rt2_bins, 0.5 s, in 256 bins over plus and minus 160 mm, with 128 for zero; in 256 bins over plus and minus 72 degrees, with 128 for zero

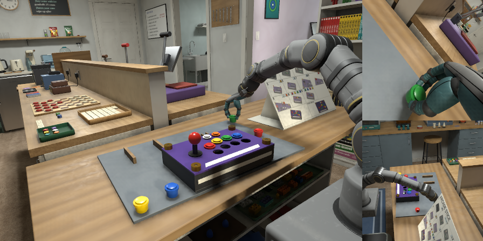R 651 -168 47, 0 0 -100, 99 15 0, 28, tips 13 19 104, 20 59 105, 5 60 105. Base. Camera -61 498 358, 82 -47 -31, -51 -86 -6

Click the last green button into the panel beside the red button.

0 73 192 164 128 128 93 215 128 128 128 128 128 128 128 128 128 128 128 128
